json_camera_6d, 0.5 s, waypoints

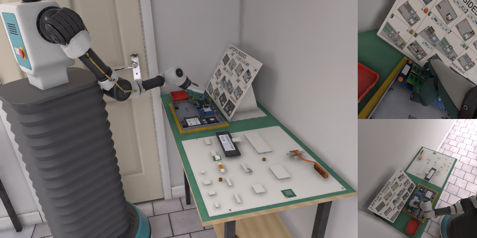R 108 -84 1509, 16 84 52, 96 -25 11, 14, tips 17 26 107, 17 66 108, 7 45 66, -10 41 59, -21 40 54. Base. Camera 642, -7 -89 -46
{"arm": {"position": [0.108, -0.084, 1.509], "rotation": [-0.224, -0.484, 0.846, 0.962, -0.248, 0.112], "gripper": 0.014, "thumb": [0.017, 0.026, 0.107], "index": [0.017, 0.066, 0.108], "middle": [0.007, 0.045, 0.066], "ring": [-0.010, 0.041, 0.059], "little": [-0.021, 0.040, 0.054]}, "base": [0.000, 0.000, 0.000]}

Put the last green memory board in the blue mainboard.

{"arm": {"position": [0.108, -0.084, 1.509], "rotation": [-0.224, -0.484, 0.846, 0.962, -0.249, 0.112], "gripper": 0.018, "thumb": [0.016, 0.022, 0.107], "index": [0.016, 0.070, 0.108], "middle": [0.007, 0.045, 0.066], "ring": [-0.010, 0.041, 0.059], "little": [-0.021, 0.040, 0.054]}, "base": [0.000, 0.000, 0.000]}
